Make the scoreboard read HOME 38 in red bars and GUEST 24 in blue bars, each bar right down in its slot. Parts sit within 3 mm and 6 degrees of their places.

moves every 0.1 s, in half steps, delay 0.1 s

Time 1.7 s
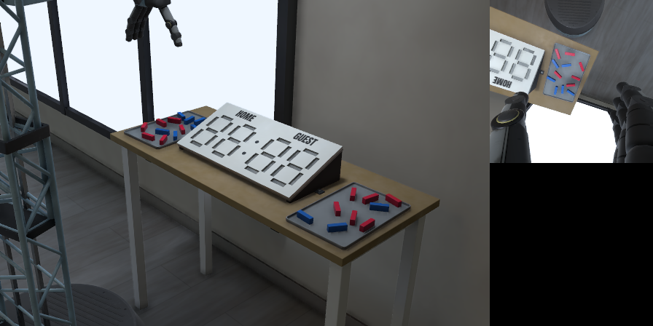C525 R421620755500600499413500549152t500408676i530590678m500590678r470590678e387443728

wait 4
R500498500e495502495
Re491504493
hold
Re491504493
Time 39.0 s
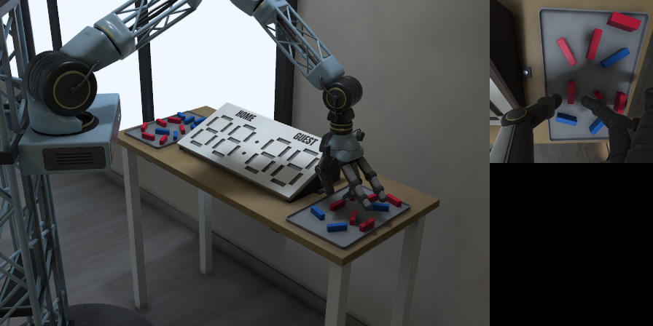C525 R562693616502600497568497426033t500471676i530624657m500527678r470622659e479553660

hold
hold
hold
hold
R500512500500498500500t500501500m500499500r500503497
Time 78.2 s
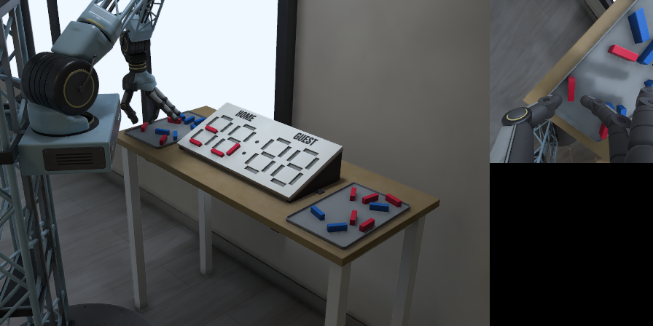C525 R406693753503600499600497493033t500471676i530622660m500527678r470625657e441538684

R499520499t500506500m500494500
R499526499t500506500m500494500
R500524500t500506500m500494500
R501514499t500506500m500494500
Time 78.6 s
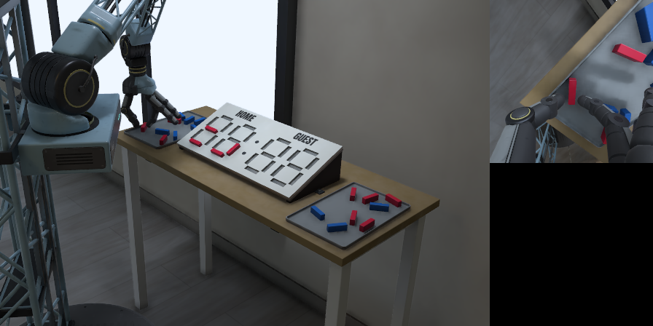C525 R405697753503600499600497494022t500476676i530625657m500521678r470625657e441541686

R501508499t500506500m500494500
Rt500506500m500494500
Rt500506500m500494500
R500498500t500502499i500499501m500496498r500499501
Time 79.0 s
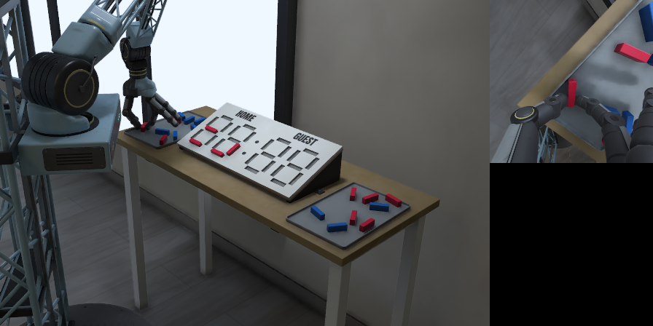C525 R406699753503600499600497494010t500482677i530625657m500516679r470625657e441542687

Rt500502498i500494505m500494497r500495504
R504494499i500493506r500493506
R508484497i500493506m500495498r500493506
R524472490500498500500t500503499i500493505r500493506
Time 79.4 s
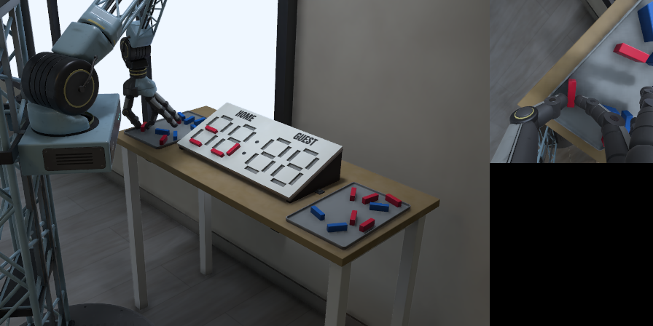C525 R406697753503600499600497493010t500481676i530619662m500515678r470619662e442541686

R542464483500496497500
R565458474503488494500r500498501
R580456467506476491500i500497502r500501499e519450443
R593456462507468487500
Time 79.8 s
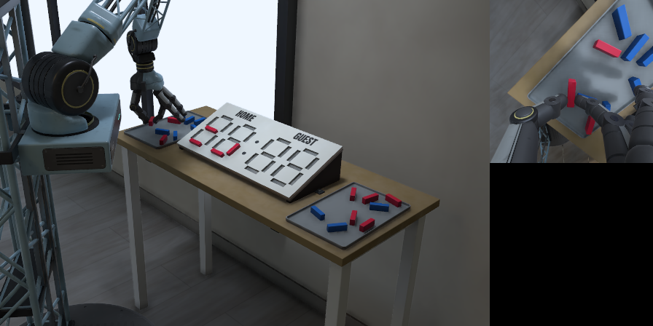C525 R416690749505600501600495499010t500481676i530613666m500515678r470613666e445536680

R596460462505464483500
R594464461505464483500
R597466461504464482500
R599468459504466482500e502460443
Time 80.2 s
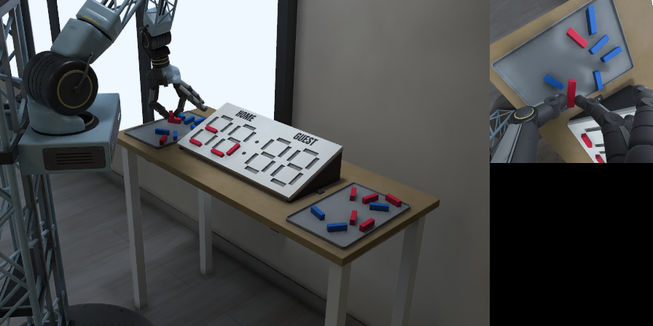C525 R435683742515599508596484524010t500481676i530611667m500515678r470613667e448526667

R597470461503466480500e498462448
R597474461503466480500e498466451
R599474462501466479500e501470453
R601478462501466479500e500474458
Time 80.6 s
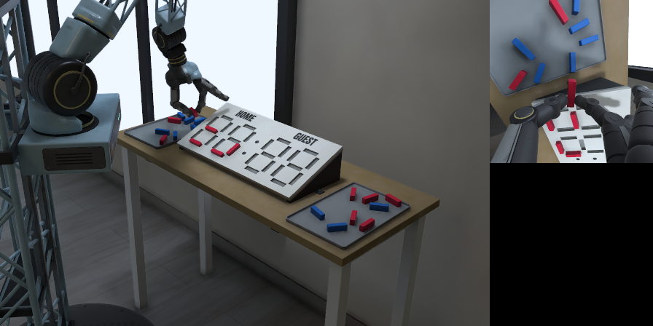C525 R456677734525596516584471546010t500481676i530611667m500515678r470613667e449518656

R601482465500468480500
R593490468500476483500
R576498477500486489500
R551504488500492494500
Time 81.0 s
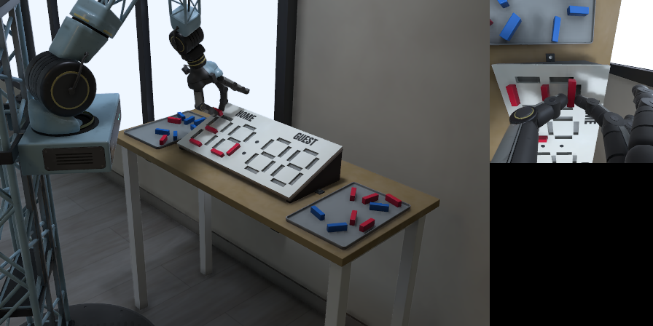C525 R477674727533592522568461562010t500481676i530611667m500515678r470613667e451514647

R531510497
R514510500
hold
hold
